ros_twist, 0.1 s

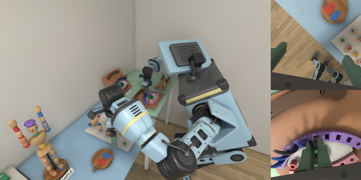R 482 -255 804, 1 -1 -100, -30 -95 0, 8. L 501 427 998, 1 0 -100, 34 -94 0, 110. Base. Camera 299 818 1492, 22 -82 -53, -97 -26 -1

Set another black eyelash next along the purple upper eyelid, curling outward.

right_twist: {linear: {x: 0.002, y: 0.002, z: -0.019}, angular: {x: 0.00, y: 0.00, z: 0.00}}
right_gripper: {position: 0.000}
left_twist: {linear: {x: 0.000, y: 0.000, z: 0.000}, angular: {x: 0.00, y: 0.00, z: 0.00}}
left_gripper: {position: 0.110}
cmd_vel: {linear: {x: 0.000, y: 0.000}, angular: {z: 0.00}}
